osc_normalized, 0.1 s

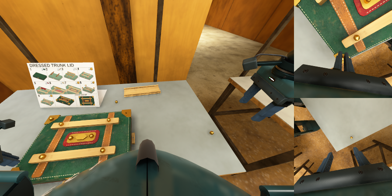R 310 -333 302, -1 0 -100, 98 -18 -1, 64. L 199 487 133, 1 1 -100, -62 -78 -1, 7. Base. Head 0 45. Camera 110 0 547, 71 0 -71, 0 -100 0

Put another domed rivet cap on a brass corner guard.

[0.000, 0.000, 0.000, 0.000, 0.000, 0.000, -0.17, 0.137, -0.084, -0.007, 0.000, 0.000, 0.000, 0.36, 0.000, 0.000, 0.000, 0.000, 0.000]
